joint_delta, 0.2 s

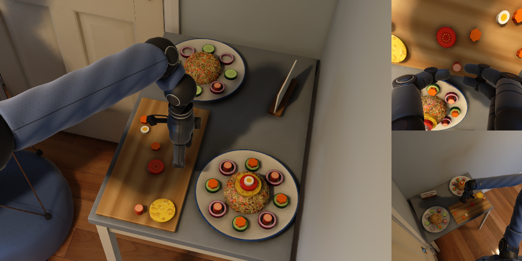R joints 10 130 -12 119 -68 34 68, 481 -641 61, 2 1 -100, 65 76 2, 26, tips 0 -25 158, 15 23 160, -15 23 161. Torso joints 389. Base. Camera 53 -1270 1181, 36 48 -80, 81 -58 2

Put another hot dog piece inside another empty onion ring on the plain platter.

R495504494502512498505499t500500500i500499500m500500500 B500500500
